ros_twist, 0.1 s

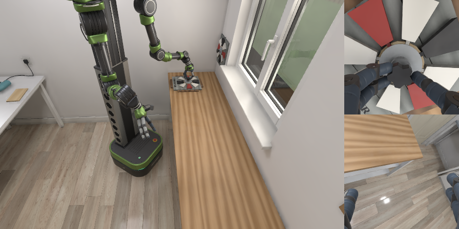R 548 -396 355, 66 -25 -71, 26 -80 53, 126, tips 0 -75 146, 12 74 147, -12 74 147. L 261 617 69, 0 0 -100, 100 1 0, 28, tips 0 23 146, 12 -21 147, -12 -23 147. Base. Camera 988 -907 1092, -38 63 -67, 85 53 1

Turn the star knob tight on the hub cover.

right_twist: {linear: {x: 0.000, y: 0.000, z: 0.000}, angular: {x: 0.00, y: 0.00, z: 0.00}}
right_gripper: {position: 0.126}
right_thumb: {thumb_x: 0.000, thumb_y: 0.000, thumb_z: 0.000}
right_index: {index_x: 0.000, index_y: 0.000, index_z: 0.000}
right_middle: {middle_x: 0.000, middle_y: 0.000, middle_z: 0.000}
left_twist: {linear: {x: -0.001, y: 0.003, z: -0.003}, angular: {x: 0.00, y: 0.00, z: 0.00}}
left_gripper: {position: 0.025}
left_thumb: {thumb_x: 0.000, thumb_y: -0.038, thumb_z: -0.012}
left_index: {index_x: 0.000, index_y: 0.028, index_z: -0.008}
left_middle: {middle_x: 0.000, middle_y: 0.023, middle_z: -0.011}
cmd_vel: {linear: {x: 0.000, y: 0.000}, angular: {z: 0.00}}
